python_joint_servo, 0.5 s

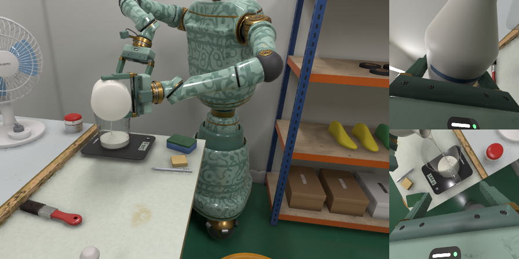R joints 116 5 -106 91 -125 72 -132, 557 82 213, 47 22 -86, 44 -90 1, 110. L joints 83 52 -93 93 -23 -48 -147, 721 285 234, 99 -10 3, 4 12 -99, 95. Torso joints 257. Camera 985 1006 495, -56 -71 -43, -80 60 4
right.servo_j([2.021, 0.079, -1.849, 1.592, -2.188, 1.256, -2.306])
right.gripper.move(0.110)
left.servo_j([1.443, 0.911, -1.617, 1.620, -0.406, -0.834, -2.558])
left.gripper.move(0.095)
torso.move(0.257)

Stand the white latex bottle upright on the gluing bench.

right.servo_j([2.021, 0.079, -1.849, 1.593, -2.188, 1.256, -2.305])
left.servo_j([1.420, 0.913, -1.585, 1.612, -0.374, -0.799, -2.485])
left.gripper.move(0.090)
